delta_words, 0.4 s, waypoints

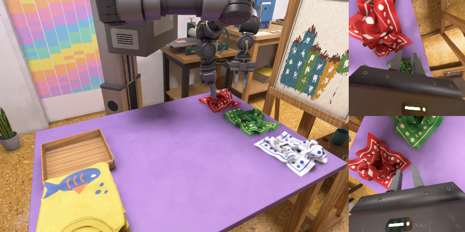R 184 444 925, 26 96 -7, -21 -2 -98, 26. L 329 443 1017, -3 97 -26, 99 -1 -17, 26. Base. Camera 1335, 0 52 85, 100 0 0

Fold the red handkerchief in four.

R left 3 down 4 away 10 tipaway 1 cw 3 L right 2 down 5 away 7 tipleft 1
